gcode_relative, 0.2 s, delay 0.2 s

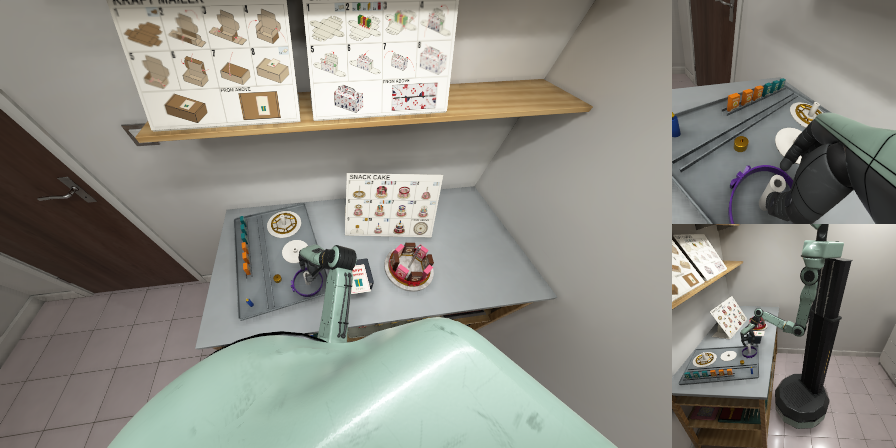R 450 -234 899, 5 26 -96, 98 -18 0, 20, tips 20 29 149, 20 84 150, 8 52 90, -14 49 80. Base. Head -43 52. Camera 85 -51 1702, 45 -42 -79, -68 -73 0

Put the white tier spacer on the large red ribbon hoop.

G91 G1 X-0.6 Y0.6 Z-1.5 A0.0 B0.0 C0.0 S20.3
